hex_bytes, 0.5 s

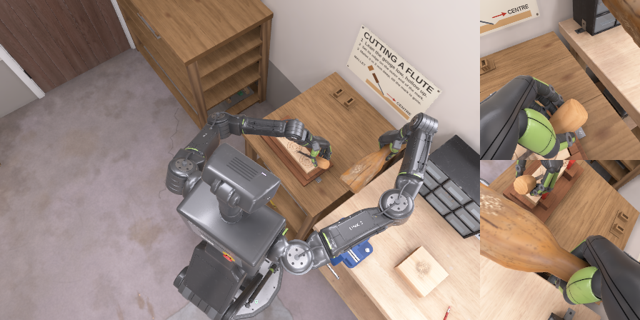R 525 1183 549, 20 91 -37, -58 42 70, 0, tips 13 49 120, 21 47 123, 3 46 122, -13 47 122, -27 48 108. L 298 1289 584, 14 89 -43, -86 -10 -50, 32, tips 16 -21 124, 22 -69 126, 4 -68 125, -12 -64 122, -27 -65 109. Base. Camera 2278, -2 91 42, 100 2 0

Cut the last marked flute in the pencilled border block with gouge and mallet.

800800800800800800FF48008008008008008008008008008008008008008008007EA7F68227F78017FDD2C800800800800800800800800800800800800800800800800800800
